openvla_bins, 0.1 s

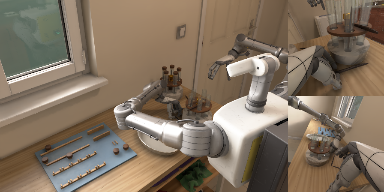R 466 -109 1602, -11 97 20, -97 -6 -23, 104, tips 9 -10 133, 25 112 135, 6 113 135, -11 113 131. L 192 127 1573, 26 95 16, -84 30 -46, 6, tips 17 -35 122, 18 -66 124, 7 -47 80, -11 -43 72. Base. Camera 1799, -1 -84 -54

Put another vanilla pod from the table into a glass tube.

128 128 128 128 128 128 255 128 128 128 128 128 128 128 128 128 128 128 128 128 128 128 128 128 128 0 128 127 128 128 129 128 128 128 128 128 128 128 128 128 128
